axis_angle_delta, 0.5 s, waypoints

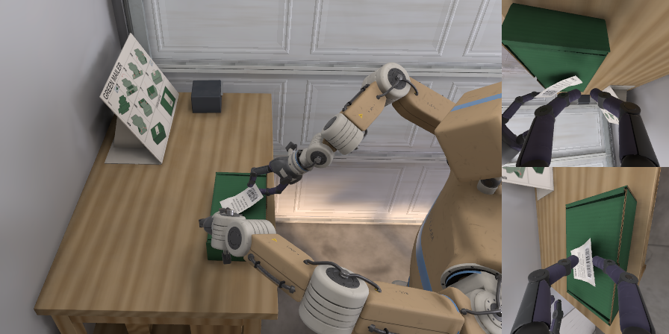R 558 -31 953, 68 3 -73, -71 -22 -67, 20, tips 0 -19 146, 0 18 147. L 604 118 964, 36 -65 -67, 87 49 0, 14, tips 0 16 146, 0 -15 147. Base. Camera 287 810 1825, 24 -70 -67, -94 -33 1

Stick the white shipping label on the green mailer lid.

right position: -0.1 -0.2 0.0; rotation: -0.48 0.73 0.48 0.1; gripper: 2.0; thumb: 0.0 0.0 0.0; index: 0.0 0.1 0.0
left position: 0.0 0.0 0.0; gripper: 1.4; thumb: 0.0 0.0 0.0; index: 0.0 0.0 -0.1
base: 0.0 0.0 0.0
